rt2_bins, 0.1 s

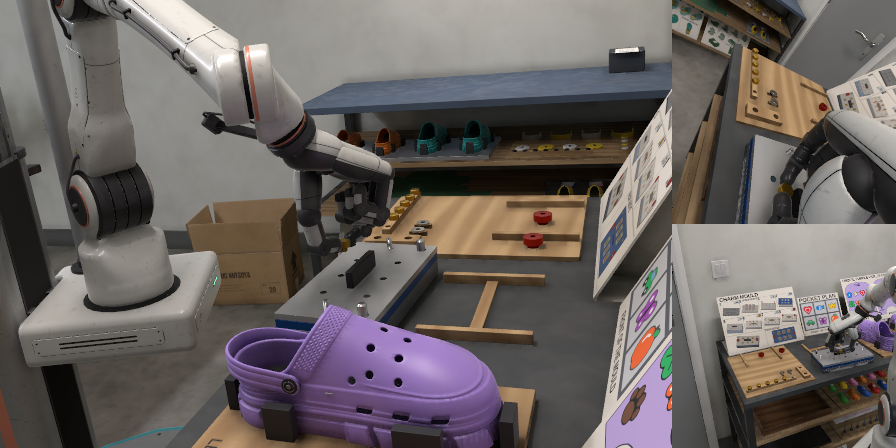R 457 -251 869, 2 0 -100, 74 67 1, 2, tips 25 49 154, 26 81 156, 9 64 89, -14 61 80, -31 59 72. Base. Camera 481 -1199 1224, -3 95 -31, 99 0 -11

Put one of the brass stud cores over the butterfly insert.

0 126 122 124 128 127 135 255 128 128 128 128 128 128 128 128 128 128 128 128 128 128 128 128 128 128
